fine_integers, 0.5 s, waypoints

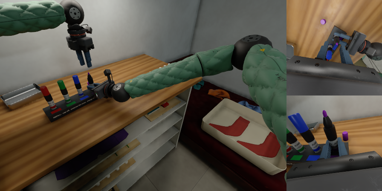R 746 264 57, 53 83 -17, 84 -54 0, 20. L 758 269 178, 1 0 -100, -47 -88 0, 36. Base. Camera 149 2 436, 80 -1 -59, -1 -100 0
74618,26419,5730,-17727,-9716,-14866,2043,75812,26855,17807,30457,-7681,111,3559,0,0,0

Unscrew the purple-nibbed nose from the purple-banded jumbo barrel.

74673,26445,5674,-17732,-9716,-14862,2,74591,26168,10598,29618,-10385,-27,3559,-15,4,0
